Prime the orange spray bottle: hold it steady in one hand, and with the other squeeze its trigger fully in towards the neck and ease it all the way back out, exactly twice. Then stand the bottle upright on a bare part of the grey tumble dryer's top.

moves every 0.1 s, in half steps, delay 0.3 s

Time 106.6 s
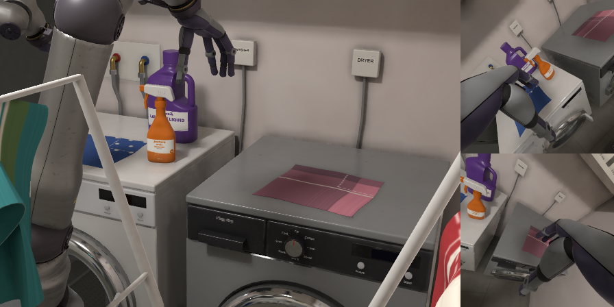C519 R484558557499600501562500579105t516488636i528615637m506616638r482616634 L404582602500600500438499422106t517512636i528385637m505384638r482384634

hold
Rm500498500
Rm500480500r501490502
Rm500458495r504459498
Rm500436476r506431479
Rm500441461r505431459
Rr503458464
Rr501483474
Rr500495488
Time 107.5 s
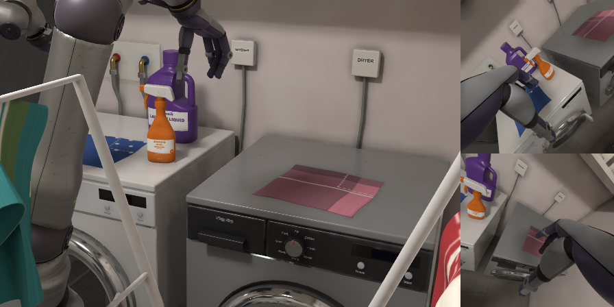C519 R484558557499600501562500579083t516488636i528615637m506560626r487560625 L404582602500600500438499422106t517512636i528385637m506384638r482384634

Ri500499500r500497492 Li500501500r500501500
R498502507501502502500t500506501i499494501 L502502509497500497500t500494501i499506501m500506500r501506500
R494506518505508506500t500511501i499488501 L504506520494498490500t500490501i499507501m500510500r501510500
R489510533509514511500t500508501i499493501 L509514535489498483500t500492501i499506500m500505500r500505500
R485514544513518515500t500505500i500496500 L512518548485496476500t500496500i500505500m500505500r500505500
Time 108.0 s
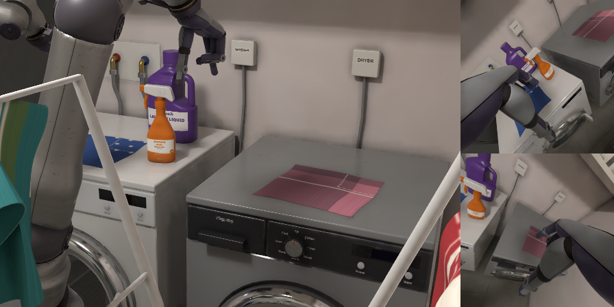C519 R484558557499600501562500578071t517488636i528614637m506537599r489531589 L405582602500600499438499422106t517512636i528386637m505385638r482385634

R483516554514520517500i500499500 L512522558481496472500t500496501m500502500
R481518558516524518500t500510501i499490501m500499497r500500498 L511522562481496469500t500485501i499508501m500506500
R481520558517524520500t500502500i500499500m500500499r500501500 L513522562481494469500t500497500i500502500m500501500
R480518559517524520500t500507500i500495500r500500499 L513524565481494469500t500490500i500506501m500503500
R480520559516524518500t501519500i499482500m500499497r500499496 L515524564481494469500t500509499i500496499m500499500
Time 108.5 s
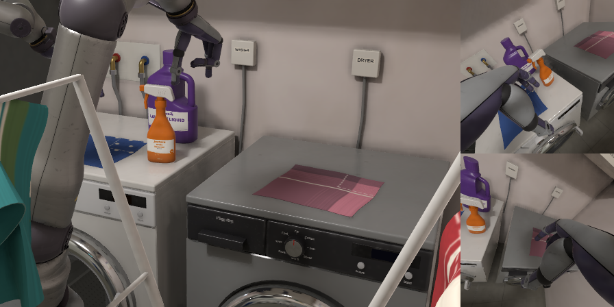C519 R479562571486598513575501566053t517500637i527602639m506536598r489530588 L409587615523596484440501420086t517498638i527396638m506395638r483394634

R480520559517524520500t500503500i500498500m500500501r500499500 L513524562480494470500m500499500
R478520558517524520500t500493499i501506499r500500502 L515526561478494468500
R478520558516524518500 L515526561480496467500i500499500
R478520558517524520500 L516526562480496467500
R480520559518524519500 L516526562480494467500
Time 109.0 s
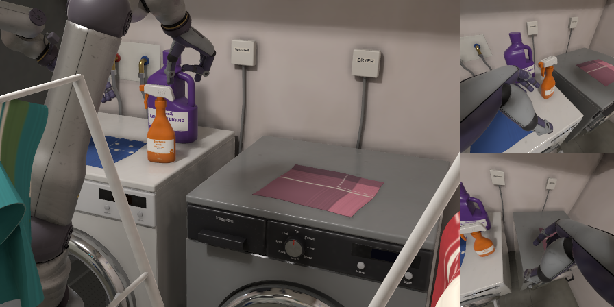C519 R474567586475592531586507550035t517512638i526592639m505536597r489530586 L413592631548583470445502417088t517501637i527396638m505395638r483394634

R478518558518524519500 L516526560480494467500
R477520562517524520500 L519530563480494467500
R478522558517524520500 L526540559481496469500
R478522558517526520500 L537556555478496468500
R479520555516524518500 L546566542482496473500
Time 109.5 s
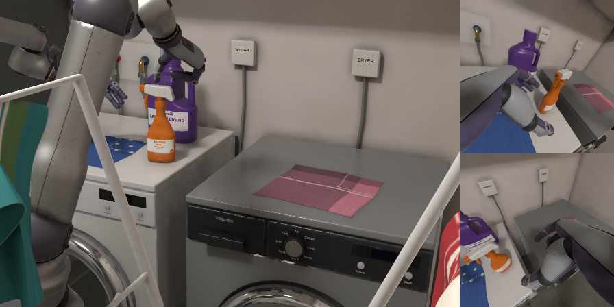C519 R467572605468579552594519529051t517501636i527601638m506536598r489530588 L419599648573555459450502414091t517502637i527395638m506395638r483394634

R482516550514520517500 L552568521489496483500
R484514543512516514500 L549562505494498492500
R488510532509512511500 L538550499497498497500
R493504519506508508500 L524530498
R496504508503504503500
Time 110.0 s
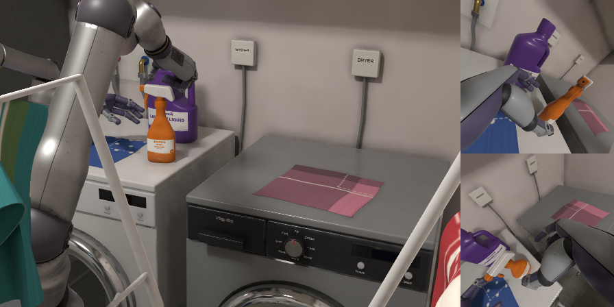C519 R462576619469567567594530514051t517501636i527601638m506536598r489530588 L430614657582535455452500412091t517502637i527395638m506395638r483394634

hold
hold
L503500497
L513506491t500496500i500505500m500505500r500505500
L528512484
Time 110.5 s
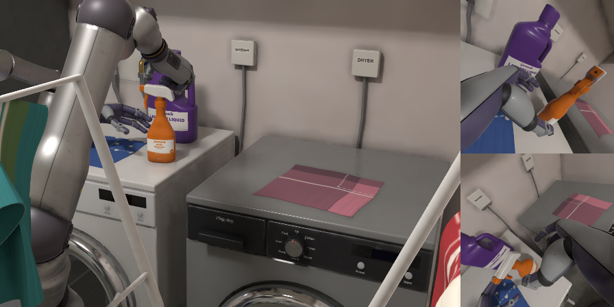C519 R461577622469563571594534510051t517501636i527601638m505536598r489530588 L435619657583534456453500412091t517502637i527395638m505395638r483394634

L543518477t500496500i500505500m500505500r500505500
L552524472t500496500i500505500m500505500r500505500
L553524470t500496500i500505500m500505500r500505500
L547520475t500496500i500505500m500505500r500505500
L538516480t500496500i500505500m500505500r500505500
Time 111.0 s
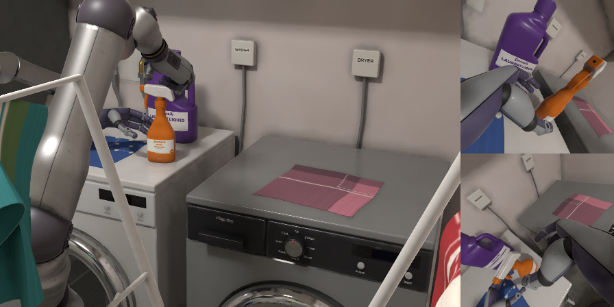C519 R461577622469563571594534510051t517501636i527601638m505536598r489530588 L443623652583534455453500412080t517497637i527401638m505401638r484400634

L525512486t500496500i500505500m500505500r500505500
L515506493t500496500i500505500m500505500r500505500
Lt500496500i500505500m500505500r500505500
Lt500496500i500505500m500505500r500505500
Lt500496500i500500499m500505500r500505500
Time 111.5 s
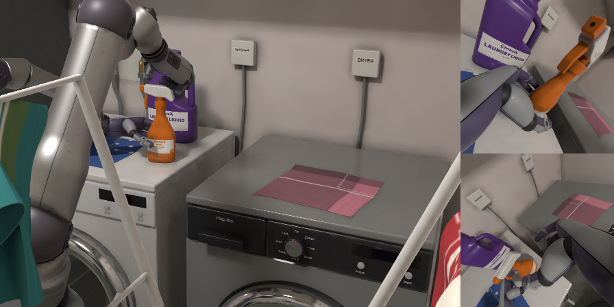C519 R461577622469563571594534510051t517501636i527601638m505536598r489530588 L452626647583534456453500412067t517492637i526409638m505408638r484407634

Lt500496500i500499500m500505500r500505500
Lt500496500m500505500r500505500
Lt500496500m500500499r500505500
Lt500496500m500499500r500505500
Lt500496500r500505500
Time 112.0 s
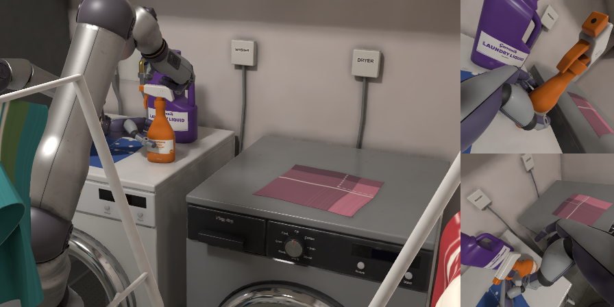C519 R461577622469563571594534510051t517501636i527601638m505536598r489530588 L452627647583534456453500412057t517486637i526410638m505414638r485415634

Lt500499500i500501500m500501500r500499500
Lt500485498i499509499m500505499
Lt502471494i499517498m500510498
Lt503462488i498521496m500512496r500502499
Lt503465489m500513496r500506499
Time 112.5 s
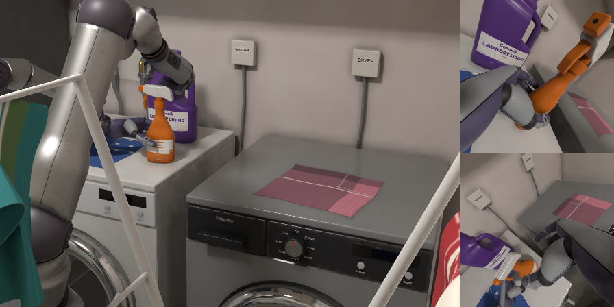C519 R461577622469563571594534510051t517501636i527601638m505536598r489530588 L452627647583534456453500412054t517483637i526411638m506415638r486419634

L500498500t503463488i498523495m500517495r501508498
L500486500
L502472499
R498506507 L503460495502490499500t504463488
R495514515 L502458490502480499500
